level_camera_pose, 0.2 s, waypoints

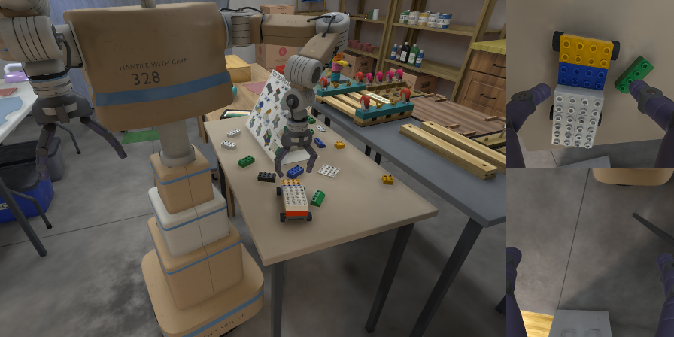R -359 297 502, 0 100 0, 86 0 50, 126, tips 0 -74 146, 0 74 147. L 118 494 746, 0 100 0, 98 0 21, 75, tips 0 46 146, 0 -46 147. Base. Camera 604, -2 54 84, 100 3 0
R410574376500600500586500550126t500500500i500500500 L529624437500600500598500521075t500500500i500500500 B500500500

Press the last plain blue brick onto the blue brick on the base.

L532625450499600500593500537074
